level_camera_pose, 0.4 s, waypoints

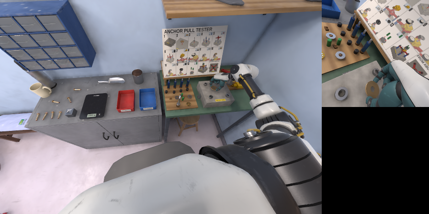R 369 602 528, -1 100 -1, -59 0 80, 21, tips 15 21 124, 15 71 125, 6 44 67, -10 41 59, -21 41 53. Base. Camera 1530, 0 85 52, 100 0 0
R592651382499600499441500580021t500500500i500500500m500500500r500500500l500500500 B500500500

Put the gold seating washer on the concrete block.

R599653383500600499441500581007t500505499i501495499
